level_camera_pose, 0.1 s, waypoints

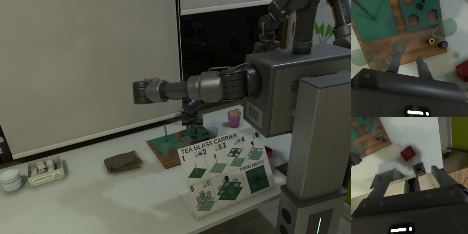R 413 423 1341, 0 100 0, 96 0 27, 110. L 44 756 1338, 2 93 37, 100 0 -5, 40. Base. Camera 913, -3 44 90, 100 7 0
R603606585500600500596500527110 L511689585502593537600500495040 B500500500

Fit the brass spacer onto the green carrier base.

L511689584502592538600500495040 B495500417
